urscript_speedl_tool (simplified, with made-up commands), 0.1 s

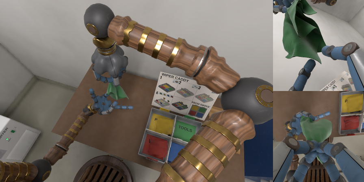R -96 532 345, 0 100 0, 37 0 -93, 4, tips 0 -13 176, 3 -1 177, -1 11 176, -14 -3 173. L -117 744 351, 73 -68 -3, -4 0 -100, 27, tips 0 23 179, 146 0 158, 0 -23 179, -146 0 157. Base. Camera 1090, 0 88 48, 100 0 0

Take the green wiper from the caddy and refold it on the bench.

right: speedl(in_tool([0.000, 0.000, 0.000, 0.00, 0.00, 0.00]), a=5)
right: rq_move(255)
right: set_thumb([0.000, 0.000, 0.000])
right: set_index([0.000, 0.000, 0.000])
right: set_middle([0.000, 0.000, 0.000])
right: set_ring([0.000, 0.000, 0.000])
left: speedl(in_tool([-0.006, 0.008, 0.017, 0.00, 0.00, 0.00]), a=5)
left: rq_move(231)
left: set_thumb([0.000, 0.000, 0.000])
left: set_index([0.000, 0.000, 0.000])
left: set_middle([0.000, 0.000, 0.000])
left: set_ring([0.000, 0.000, 0.000])
set_base([0.000, 0.000, 0.00])
